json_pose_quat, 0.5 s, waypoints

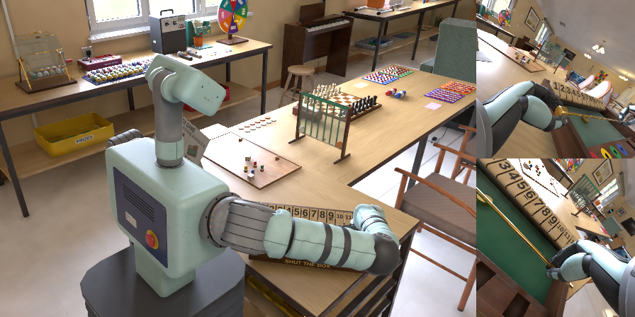R 568 -215 65, 0 0 -100, 79 61 0, 0, tips 13 36 105, 20 45 106, 5 44 105. L 346 78 70, 59 -78 -21, -80 -60 -1, 16, tips 13 -26 104, 20 -55 105, 6 -54 105. Base. Camera -421 -702 973, 59 63 -50, 73 -68 1
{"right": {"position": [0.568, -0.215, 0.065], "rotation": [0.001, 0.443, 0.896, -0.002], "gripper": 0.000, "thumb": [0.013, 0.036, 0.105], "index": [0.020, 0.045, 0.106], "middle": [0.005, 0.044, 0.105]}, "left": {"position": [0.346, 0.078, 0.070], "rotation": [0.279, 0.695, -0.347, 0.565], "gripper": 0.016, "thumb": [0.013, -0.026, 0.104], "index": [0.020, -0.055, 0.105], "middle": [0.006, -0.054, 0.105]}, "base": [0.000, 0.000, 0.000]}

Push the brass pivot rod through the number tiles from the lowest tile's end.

{"right": {"position": [0.535, -0.138, 0.080], "rotation": [0.001, 0.443, 0.897, -0.002], "thumb": [0.013, 0.043, 0.102], "index": [0.019, 0.041, 0.104], "middle": [0.005, 0.041, 0.103]}, "left": {"position": [0.312, 0.155, 0.085], "rotation": [0.279, 0.694, -0.347, 0.565], "gripper": 0.002, "thumb": [0.014, -0.032, 0.103], "index": [0.019, -0.051, 0.104], "middle": [0.006, -0.052, 0.104]}}
